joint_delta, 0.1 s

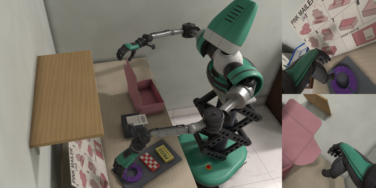R joints 16 75 -5 107 97 -20 -22, 599 -330 199, 58 27 -77, 69 33 64, 61, tips 14 9 124, 21 85 125, 4 85 125, -13 85 121, -27 87 110. L joints 94 39 -86 44 70 -53 29, 737 403 92, 0 0 -100, -95 -30 0, 45, tips 15 -17 124, 21 -77 125, 4 -77 125, -13 -78 122, -28 -80 110. Torso joints 199. Base. Camera 830 1180 1285, -16 -72 -67, -98 22 0

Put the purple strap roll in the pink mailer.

R503499498499499500500501t500500500i500500500m500500500r500500500l500500500 L471483506463501531487499t500500500i500500500m500500500l500500500 B500500500
